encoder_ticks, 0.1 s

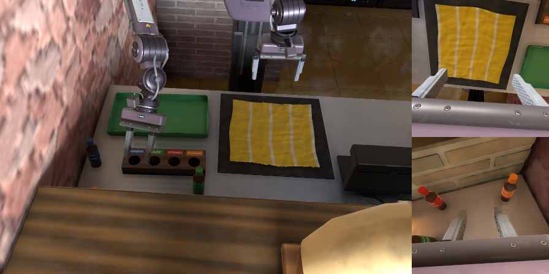R joints 109 46 -123 74 -41 -13 -49, 746 -371 156, 69 -15 -71, -21 -98 0, 46. L joints 135 3 -123 81 -68 48 165, 513 4 257, 0 0 -100, 0 -100 0, 110. Torso joints 771. Base. Camera 1406 -195 991, -66 1 -75, -2 100 3
3283,2567,652,2889,1586,1906,1491,46,3582,2078,646,2974,1279,2598,3925,110,771,0,0,2048

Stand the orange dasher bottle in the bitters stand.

3285,2569,653,2895,1584,1902,1492,46,3584,2083,648,2981,1279,2596,3927,110,771,25,-8,2035
